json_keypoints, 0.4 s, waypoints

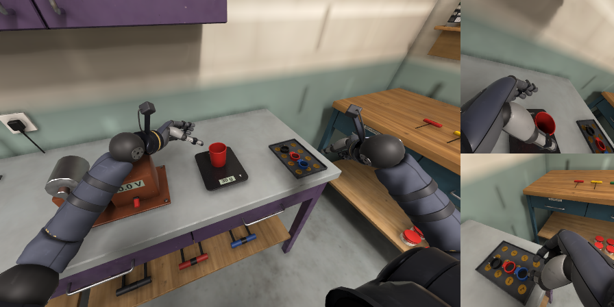R 438 -505 153, 65 15 -74, 20 -98 -2, 6, tips 15 32 124, 15 61 125, 6 44 74, -10 40 66, -21 39 59. L 631 -102 193, 3 -89 -45, -100 -4 2, 94, tips 15 8 124, 21 -101 125, 4 -102 125, -13 -102 122, -28 -101 104. Camera 129 -32 530, 71 -28 -65, -37 -93 0
{"right": {"points": [359.4, -522.8, 242.4, 435.2, -492.5, 153.5, 440.3, -517.7, 153.0], "thumb": [14.9, 31.8, 124.4], "index": [15.4, 61.4, 125.3], "middle": [6.1, 43.7, 74.2], "ring": [-9.7, 40.3, 65.6], "little": [-21.2, 39.2, 59.4]}, "left": {"points": [628.4, 5.4, 246.5, 574.4, -104.0, 193.8, 688.5, -99.8, 191.9], "thumb": [15.0, 7.8, 124.3], "index": [21.1, -101.3, 125.5], "middle": [4.0, -101.6, 125.3], "ring": [-12.5, -101.9, 121.6], "little": [-28.2, -101.3, 104.0]}}

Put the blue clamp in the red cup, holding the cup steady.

{"right": {"points": [411.7, -511.7, 165.5, 474.9, -490.2, 64.8, 478.2, -518.0, 64.8], "thumb": [14.8, 30.5, 125.0], "index": [14.8, 63.6, 125.7], "middle": [6.1, 43.6, 74.5], "ring": [-9.7, 40.4, 65.5], "little": [-21.0, 39.4, 59.6]}, "left": {"points": [637.5, -36.8, 188.3, 589.2, -145.4, 128.9, 702.9, -135.9, 128.6], "thumb": [15.1, 7.9, 124.3], "ring": [-12.6, -101.9, 121.5], "little": [-28.1, -101.4, 104.2]}}
